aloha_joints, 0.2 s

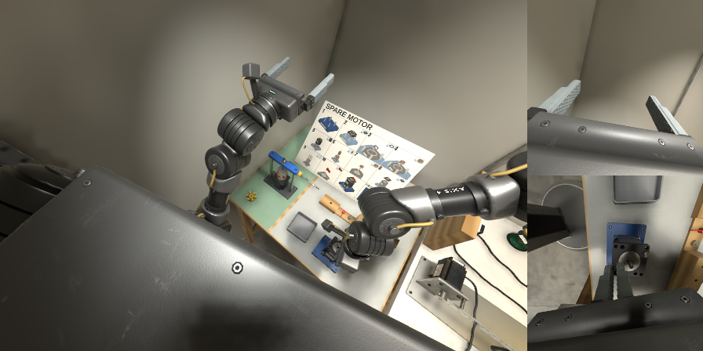R joints 83 11 -126 125 -62 -27 -70, 321 -132 117, 0 0 -100, 100 0 0, 7. L joints 15 -1 -9 140 -13 -52 -162, 544 138 522, 93 -30 20, -32 -95 7, 110. Torso joints 929. Base. Camera 113 31 770, 48 24 -85, 44 -90 0
[0.254, -0.022, -0.156, 2.442, -0.234, -0.902, -2.833, 1.00, 1.440, 0.188, -2.198, 2.173, -1.079, -0.465, -1.230, 0.07, 0.929, 0.000, 0.000, 0.000]

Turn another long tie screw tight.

[0.254, -0.025, -0.156, 2.444, -0.234, -0.903, -2.836, 1.00, 1.418, 0.203, -2.166, 2.174, -1.117, -0.470, -0.664, 0.00, 0.929, 0.000, 0.000, 0.000]
